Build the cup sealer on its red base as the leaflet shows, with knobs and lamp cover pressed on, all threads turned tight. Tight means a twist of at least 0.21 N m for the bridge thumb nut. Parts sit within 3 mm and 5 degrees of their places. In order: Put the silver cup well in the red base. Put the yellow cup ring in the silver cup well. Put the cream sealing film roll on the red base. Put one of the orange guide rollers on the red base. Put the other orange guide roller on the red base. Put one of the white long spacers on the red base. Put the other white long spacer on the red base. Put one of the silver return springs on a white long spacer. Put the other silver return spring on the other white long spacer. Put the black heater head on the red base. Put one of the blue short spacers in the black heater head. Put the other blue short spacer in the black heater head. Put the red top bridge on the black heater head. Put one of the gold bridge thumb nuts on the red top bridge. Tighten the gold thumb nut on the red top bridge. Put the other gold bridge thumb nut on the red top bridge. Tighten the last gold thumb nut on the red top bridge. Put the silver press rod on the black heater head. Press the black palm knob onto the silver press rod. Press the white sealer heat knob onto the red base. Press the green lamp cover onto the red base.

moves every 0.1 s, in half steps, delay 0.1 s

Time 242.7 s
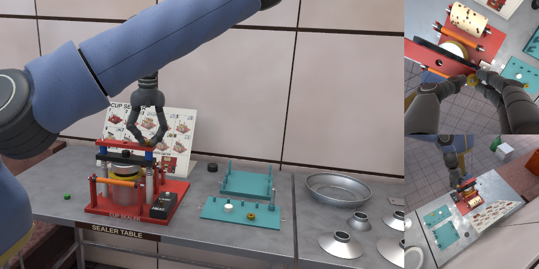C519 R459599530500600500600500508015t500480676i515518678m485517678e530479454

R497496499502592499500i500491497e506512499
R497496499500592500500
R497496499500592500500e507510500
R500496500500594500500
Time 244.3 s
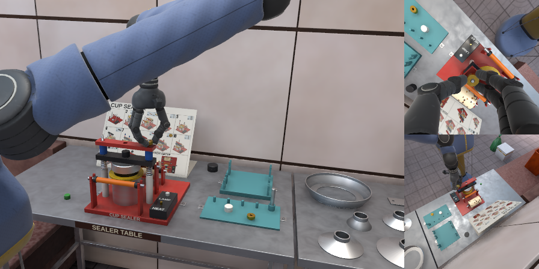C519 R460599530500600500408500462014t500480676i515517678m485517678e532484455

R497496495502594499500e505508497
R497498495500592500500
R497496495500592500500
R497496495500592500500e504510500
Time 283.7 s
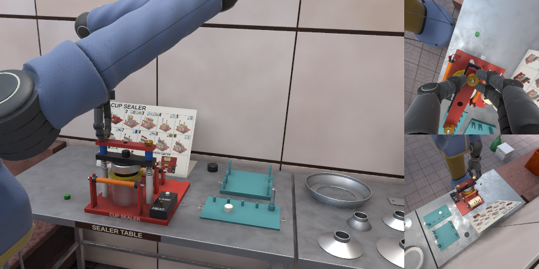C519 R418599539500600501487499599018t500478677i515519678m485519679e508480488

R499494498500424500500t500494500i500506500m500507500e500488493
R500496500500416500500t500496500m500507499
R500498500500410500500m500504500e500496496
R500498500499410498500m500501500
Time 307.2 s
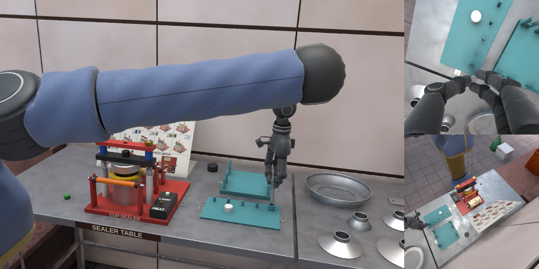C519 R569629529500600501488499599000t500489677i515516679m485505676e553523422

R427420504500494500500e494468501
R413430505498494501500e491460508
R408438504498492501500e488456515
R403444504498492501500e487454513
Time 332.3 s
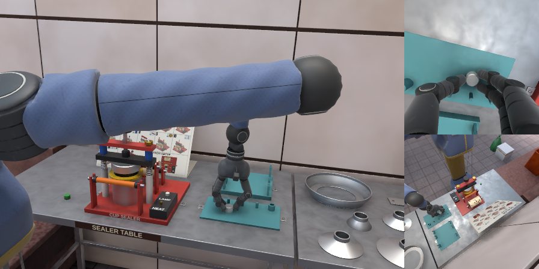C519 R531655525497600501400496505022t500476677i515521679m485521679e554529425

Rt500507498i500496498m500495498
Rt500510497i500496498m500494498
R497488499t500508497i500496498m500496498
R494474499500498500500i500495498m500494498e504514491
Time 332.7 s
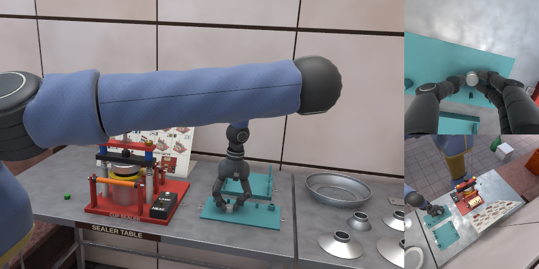C519 R531655525497600501400496505020t500477676i515520678m485520678e554529425

R475456494500484500500t500507498i500494498e502512492
R444444486500464500500
R417442484499448498500t500508498
R403454481499438498500t500509497i500493498m500493498
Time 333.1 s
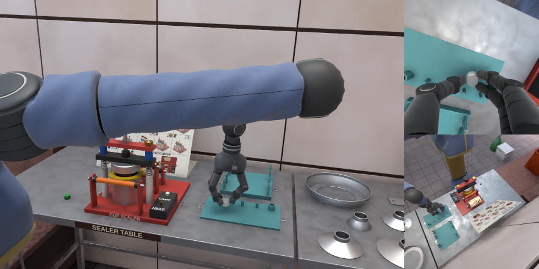C519 R525647524496600501400497491020t500477676i515520678m485520678e554530423

R397468479498434501500t500510497i500492498m500492498e495478522
R396476478498436501500e489468535
R395480479498436501500e488466541
R394482477498434501500e485472547
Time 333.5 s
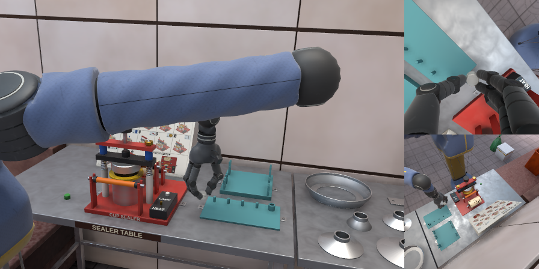C519 R504639519498600500416498446019t500478676i515519678m485519678e553524428

R394486477498436501500e486478549
R394488477498440501500e483480556
R409496479498452501500e482486554
R439506486498474501500e488496538
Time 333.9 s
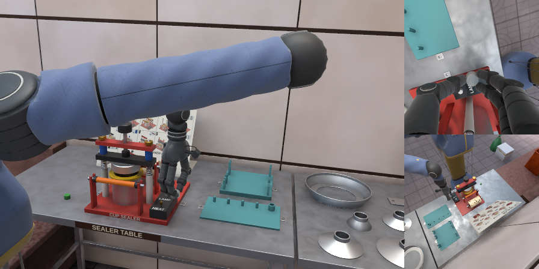C519 R481637514500600498450498413019t500478676i515519678m485519678e549518440

R469508491499492503500e495504515
R488502496499498503500
hold
hold
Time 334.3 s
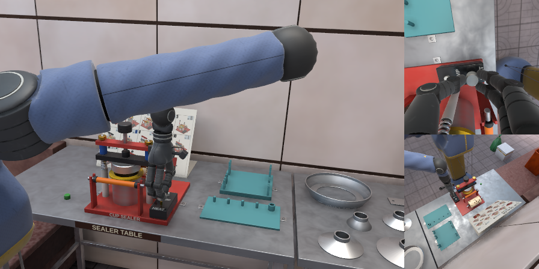C519 R473638512499600497461497408019t500478676i515519678m485519678e547516446

hold
R497498499
hold
R497498499
hold
R497498499
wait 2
R498504497503500501500
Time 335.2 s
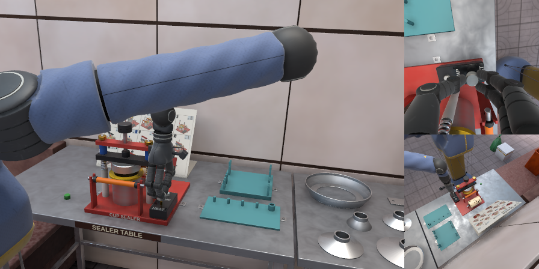C519 R472638513499600497461497408019t500478676i515519678m485519678e547516446

R498512497504500502500
R499514498502500503500
R497512499
R497514499
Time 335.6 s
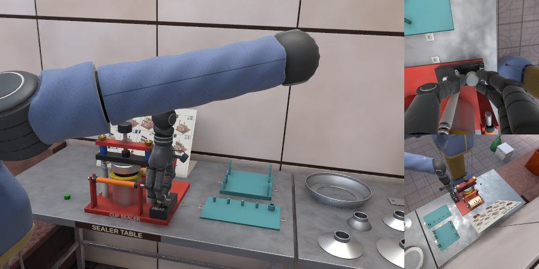C519 R472641513497600499461498408019t500478676i515519678m485519678e548519444

R497516499
hold
R499502498
hold
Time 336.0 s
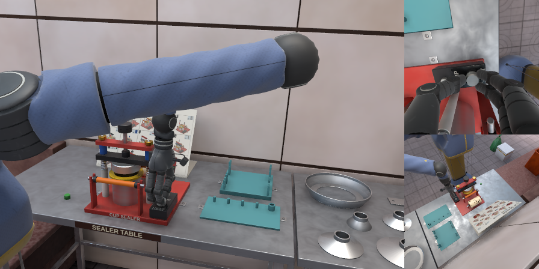C519 R472643513497600499461498408019t500478676i515519678m485519678e548520445

hold
R499504498t500516493i500487495m500487495
R499506498t500525489i500480492m500480492
R499512498t500527487i500478491m500478491
R498518497
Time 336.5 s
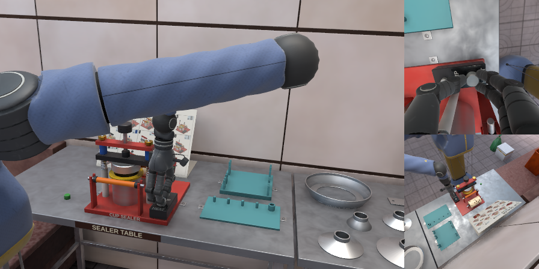C519 R472644513497600499462498408017t500479676i515519678m485519678e548520445

R498524497
R498528497
R499526498
R499526498
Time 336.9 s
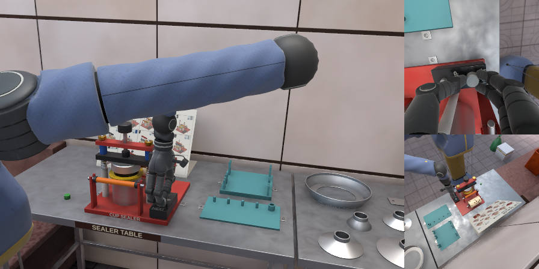C519 R472644513497600499462498408016t500479675i515518677m485518677e548521445

hold
hold
R498512497t500522492i500482494m500481494
R498500497t500519493i500484495m500484495
R498494497t500517494i500486495m500485495e504498491
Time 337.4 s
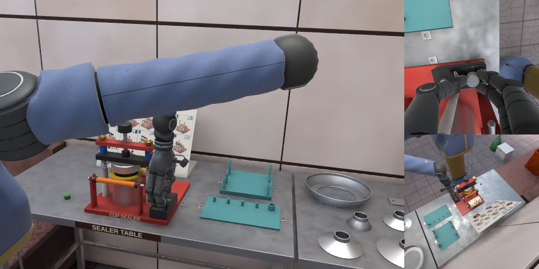C519 R472644513497600498462497408017t500479675i515519677m485519677e548521445

R498492497t500516494i500487495m500486495e502494492
Rt500515495i500487496m500487496
R496492498502500499500t500514495i500488496
Ri500489496m500488496
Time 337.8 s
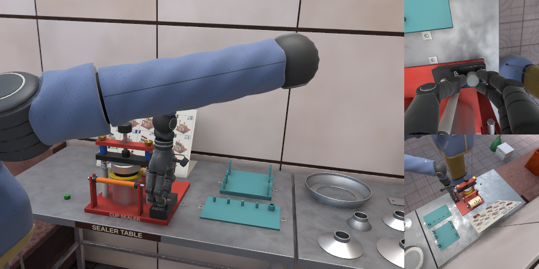C519 R472644513497600499461498408018t500478676i515519678m485519678e548520445

R499494498t500514495m500489496
Ri500490496
R499492498
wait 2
Rt500510496i500493497m500492497
Rt500504499i500497499m500497499
Rt500499500i500501500m500501500
R497490499t500498500i500502500m500502500
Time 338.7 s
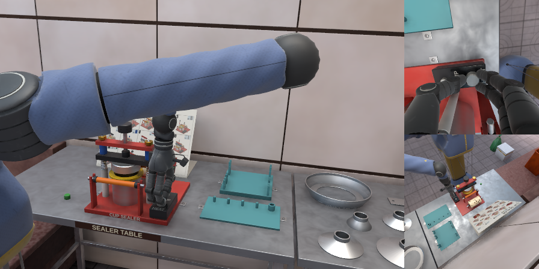C519 R472644513497600499462498408019t500478676i515519678m485519678e548520444

R497476499t500497500i500503500m500503500
R499460498t500496500i500504500m500504500
R499432498t500495500i500507500m500507500
R497404499e498466475
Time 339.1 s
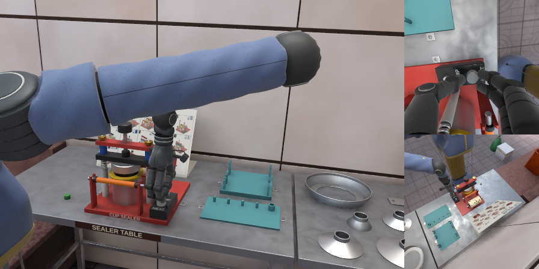C519 R472639512497600499461498408025t500474677i515522678m485522678e548518443

R496392500e497456473
R496392500e496458474
R497392499e496460474
R497390499498500501500e494460475
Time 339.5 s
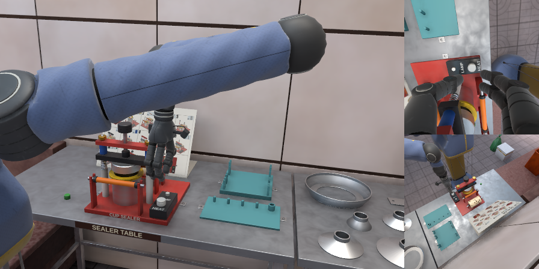C519 R472617513497600500462499408035t500471676i515528678m485528678e548509437

R496390500e493460478
R493392500e488454484
R486392504e482436486
R476394508e475426490
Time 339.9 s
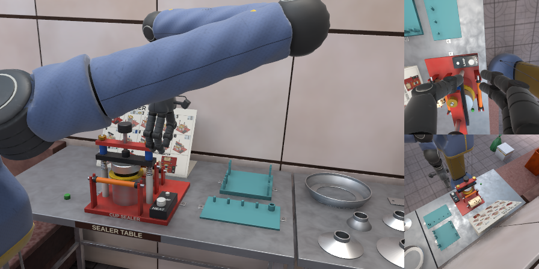C519 R472594512496600500462499408035t500471676i515528678m485528678e546499432

R460404511500500500500e469428503
R444418516e456414509
R425442523498500501500e440398521
R408466527e440416540
